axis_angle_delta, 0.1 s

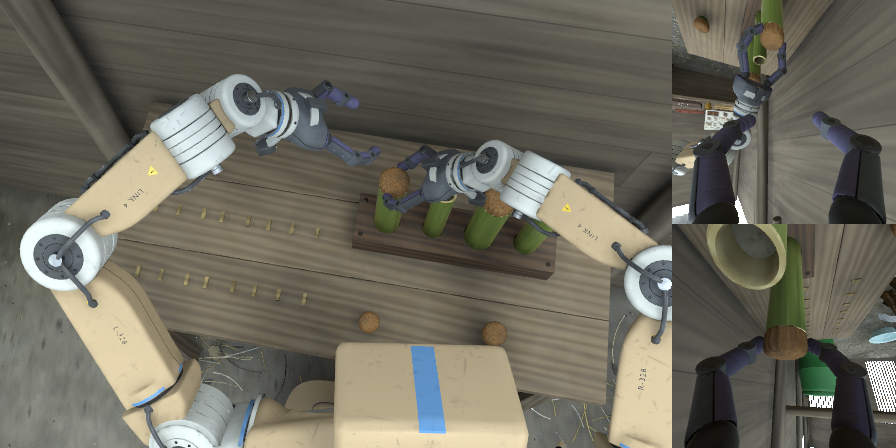R 491 64 1002, 16 61 -78, -97 25 0, 43, tips 0 -28 145, 0 31 146. L 479 130 1197, 37 -64 -67, 87 50 0, 67, tips 0 42 146, 0 -41 146. Base. Camera -6 85 2091, 35 6 -94, 17 -99 0

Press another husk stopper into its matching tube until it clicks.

right position: 0.0 -0.3 -0.3; rotation: -0.89 0.43 -0.15 1.0; gripper: 3.0; thumb: 0.0 0.4 -0.1; index: 0.0 -0.6 -0.1
left position: 0.1 0.0 0.0; rotation: 0.86 -0.50 -0.03 0.1; gripper: 6.7; thumb: 0.0 0.0 0.0; index: 0.0 -0.1 0.0
